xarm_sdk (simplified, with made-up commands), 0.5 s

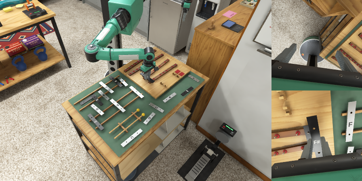R 406 -540 94, -1 -2 -100, -46 -89 2, 23. L 550 33 309, 0 0 -100, 0 -100 0, 110. Base. Camera 643 -1478 1054, -22 62 -76, 94 33 0
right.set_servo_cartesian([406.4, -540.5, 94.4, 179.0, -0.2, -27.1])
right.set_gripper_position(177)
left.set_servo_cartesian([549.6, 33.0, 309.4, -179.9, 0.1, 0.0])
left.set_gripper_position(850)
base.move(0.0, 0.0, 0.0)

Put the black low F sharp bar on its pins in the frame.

right.set_servo_cartesian([464.9, -408.4, 88.8, 179.4, -0.1, -27.1])
right.set_gripper_position(115)
left.set_servo_cartesian([549.8, 33.0, 309.3, -179.9, 0.2, 0.0])
